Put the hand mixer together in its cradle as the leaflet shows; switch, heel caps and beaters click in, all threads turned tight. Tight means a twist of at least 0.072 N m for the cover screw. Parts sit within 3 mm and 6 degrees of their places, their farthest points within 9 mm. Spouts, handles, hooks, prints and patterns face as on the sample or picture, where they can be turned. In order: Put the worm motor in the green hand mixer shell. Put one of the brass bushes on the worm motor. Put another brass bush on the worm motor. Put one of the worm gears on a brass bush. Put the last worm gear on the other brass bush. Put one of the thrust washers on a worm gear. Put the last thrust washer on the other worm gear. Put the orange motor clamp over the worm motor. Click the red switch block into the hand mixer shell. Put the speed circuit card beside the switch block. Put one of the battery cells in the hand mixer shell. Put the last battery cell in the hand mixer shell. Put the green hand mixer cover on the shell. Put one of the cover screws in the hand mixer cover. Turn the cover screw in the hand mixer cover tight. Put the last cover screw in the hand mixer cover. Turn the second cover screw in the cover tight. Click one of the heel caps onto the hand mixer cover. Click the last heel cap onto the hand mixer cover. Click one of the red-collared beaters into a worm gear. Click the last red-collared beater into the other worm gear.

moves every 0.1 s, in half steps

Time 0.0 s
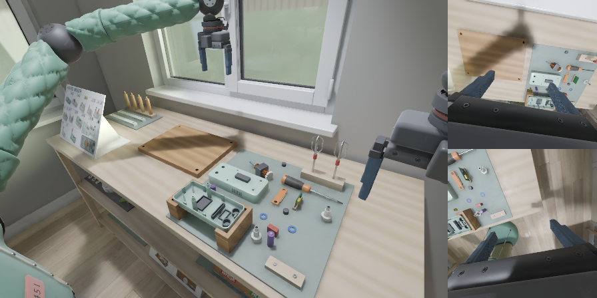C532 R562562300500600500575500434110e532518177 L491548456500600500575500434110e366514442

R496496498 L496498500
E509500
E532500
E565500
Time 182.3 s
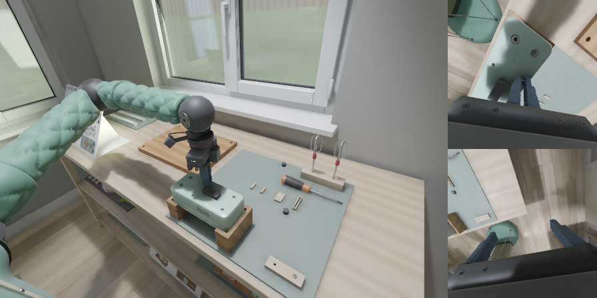C532 R580562284500600500575500434110e550517161 L482607373500600500528500596008e378558443

L496498500500476500510e503496499
L496498500500448500506
L496498500500418500500e502482496
L498498499500398500500
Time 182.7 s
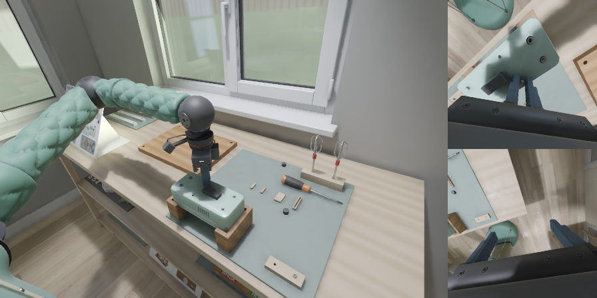C532 R580562284500600500575500434110e550517161 L482607373500600500485500599014e377555443

L498498499500388500500e503476495
L498498499500388500500
L497498501500386500500e501476494
L497498501500388500500
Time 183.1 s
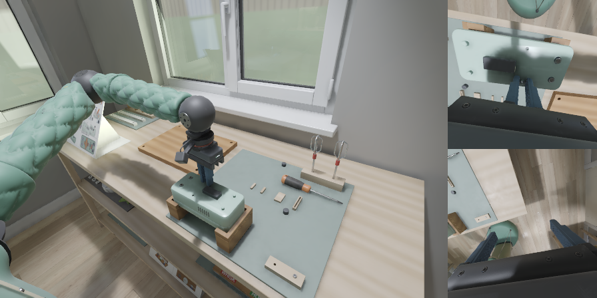C532 R580562284500600500575500434110e550517161 L482607373500600500418500557014e377550442

L497498501500386500500e501474494
L498498499500388500500
L498498499500388500500e502472492
L496498498500386500500
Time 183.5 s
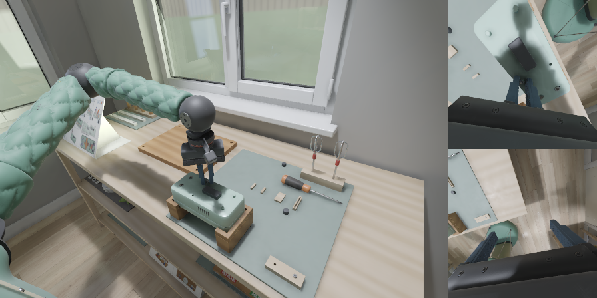C532 R580562284500600500575500434110e550517161 L482607373500600500401500489014e376543440

L496498500500388500500e500472491
L497498501500390500500
L497498501500388500500e503472490
L498498499500388500500
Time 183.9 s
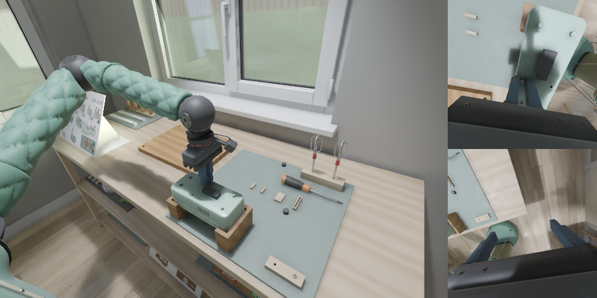C532 R580562284500600500575500434110e550517161 L482607373500600500449500414014e375537438

L496498500500390500500e504468488
L496496500500388500500
L496496500500386500500e503466486
L498498499500386500500
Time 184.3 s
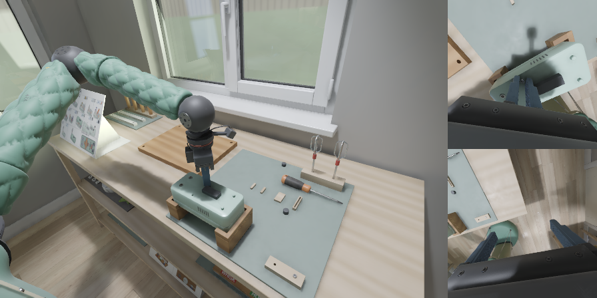C532 R580562284500600500575500434110e550517161 L482607373500600500527500404014e374529435

L498496499500388500500e506464483
L498496499500388500500
L497498501500386500500e505462482
L497498501500388500500
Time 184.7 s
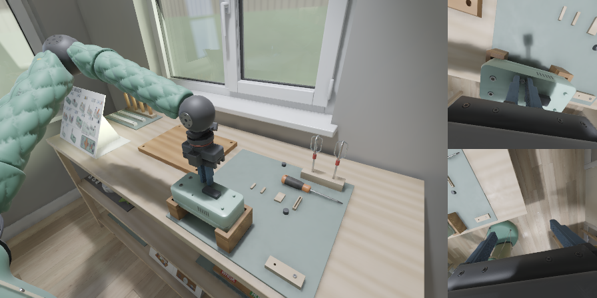C532 R580562284500600500575500434110e550517161 L482607373500600500589500454014e374521431

L497496501500388500500e506460479
L498498499500386500500
L496496498500386500500e509454473
L496498498500392500500
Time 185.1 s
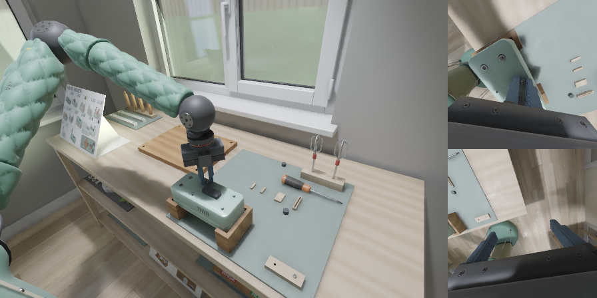C532 R580562284500600500575500434110e550517161 L482607373500600499594501533014e375512426

L497498501500408500500
L497498501500430500500e510472480
L497496501501462498500
L498498499501486498500
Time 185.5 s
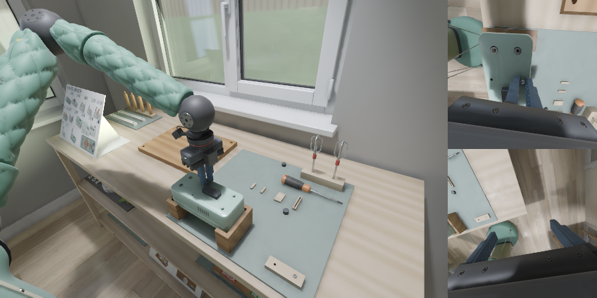C532 R580562284500600500575500434110e550517161 L482607373500600500572500569014e375505422

L498498499500498500500
hold
L497496501500506500486
L496498500500526500500
